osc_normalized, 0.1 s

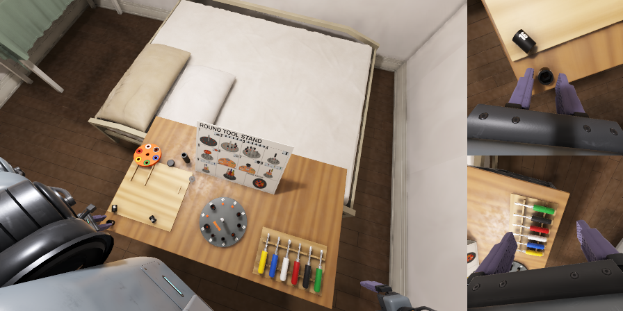R 300 -399 318, 0 0 -100, -71 -71 0, 94. L -114 523 54, 26 -4 -97, -16 -99 0, 36. Base. Camera 204 35 1012, 29 22 -93, 61 -79 0

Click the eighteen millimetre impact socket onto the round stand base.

[0.000, 0.000, 0.000, 0.000, 0.000, 0.000, -1.00, -0.004, -0.001, -0.061, 0.000, 0.000, 0.000, 0.24, 0.000, 0.000, 0.000]
